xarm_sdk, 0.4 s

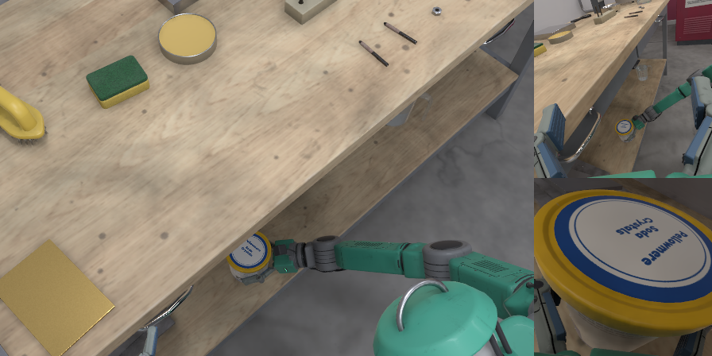R 629 -151 301, 69 66 -31, 69 -72 0, 102. L 367 157 948, 40 -90 -17, -91 -41 0, 116. Camera 140 257 1810, 36 -35 -86, -69 -72 1
right.set_servo_cartesian([629.3, -151.4, 300.7, 179.9, -72.2, 43.7])
right.set_gripper_position(746)
left.set_servo_cartesian([367.1, 157.0, 947.9, -179.4, -80.0, -66.7])
left.set_gripper_position(850)

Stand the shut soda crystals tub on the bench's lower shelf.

right.set_servo_cartesian([629.6, -151.1, 294.4, 179.7, -72.1, 43.9])
right.set_gripper_position(632)
left.set_servo_cartesian([366.8, 156.8, 948.0, -179.0, -79.9, -67.1])
